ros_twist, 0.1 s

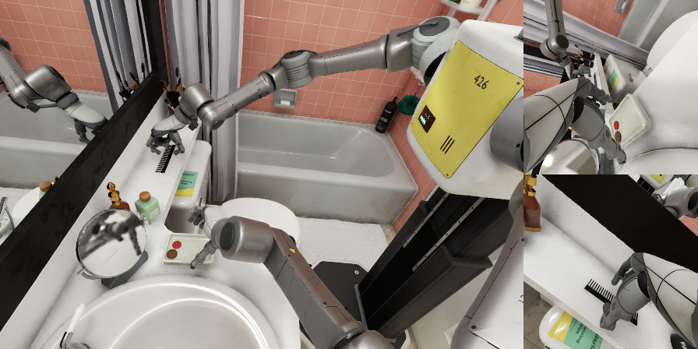R 825 -196 48, 0 3 -100, 99 10 1, 25, tips 15 22 122, 17 80 124, 7 47 80, -11 44 71. L 643 151 66, 53 4 -85, -13 99 -3, 100, tips 9 8 134, 24 -106 137, 7 -110 136, -11 -110 131. Camera 540 532 660, -5 -74 -67, -99 -4 11

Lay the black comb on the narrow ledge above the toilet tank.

right_twist: {linear: {x: -0.124, y: 0.000, z: 0.116}, angular: {x: -0.01, y: -0.04, z: 0.69}}
right_gripper: {position: 0.025}
right_thumb: {thumb_x: 0.000, thumb_y: 0.000, thumb_z: 0.000}
right_index: {index_x: 0.000, index_y: 0.000, index_z: 0.000}
right_middle: {middle_x: 0.000, middle_y: 0.000, middle_z: 0.000}
right_ring: {ring_x: 0.000, ring_y: 0.000, ring_z: 0.000}
left_twist: {linear: {x: -0.130, y: 0.115, z: 0.135}, angular: {x: 0.00, y: 0.00, z: 0.00}}
left_gripper: {position: 0.099}
left_thumb: {thumb_x: 0.000, thumb_y: 0.000, thumb_z: 0.000}
left_index: {index_x: 0.000, index_y: 0.000, index_z: 0.000}
left_middle: {middle_x: 0.000, middle_y: 0.000, middle_z: 0.000}
left_ring: {ring_x: 0.000, ring_y: 0.000, ring_z: 0.000}
